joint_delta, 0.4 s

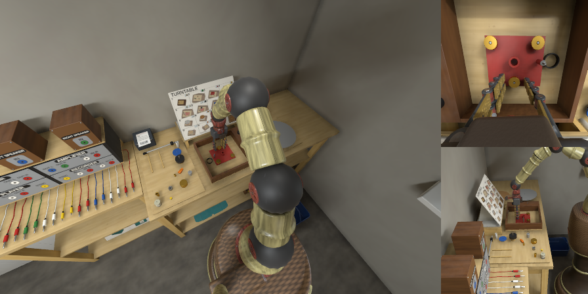R joints 8 24 32 85 0 39 166, 618 -86 62, -1 0 -100, -9 100 0, 46. Torso joints 277. Base. Camera 47 160 899, 54 -24 -80, -41 -91 0

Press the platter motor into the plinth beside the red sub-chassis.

R496484495508499512498499
